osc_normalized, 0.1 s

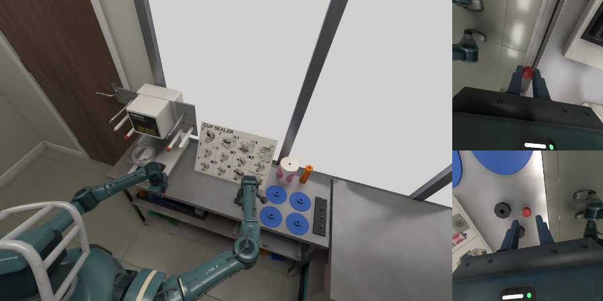R 551 -432 46, 0 0 -100, -100 10 0, 32. L 518 -4 41, 0 -1 -100, 100 -3 0, 20. Base. Camera 22 -427 1077, 63 12 -76, 22 -98 3

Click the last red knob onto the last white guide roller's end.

[0.000, 0.000, 0.000, 0.000, 0.000, 0.000, 0.43, 0.000, 0.000, 0.000, 0.000, 0.000, 0.000, 1.00, 0.002, -0.001, -0.001]
